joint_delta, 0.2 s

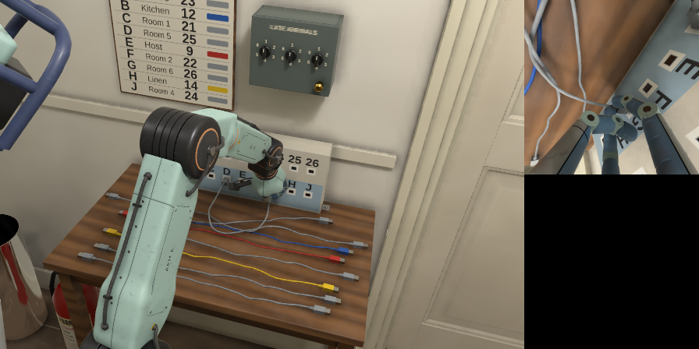R joints 12 16 97 13 26 -21, 596 -106 63, 47 -3 -88, 88 -1 48, 14, tips 0 26 111, 11 3 147, -8 2 146. Torso joints 83. Base. Camera -409 -289 843, 80 17 -57, 24 -97 6

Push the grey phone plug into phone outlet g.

R498509485493504509486t500500499i493503498m505503499 B500500500
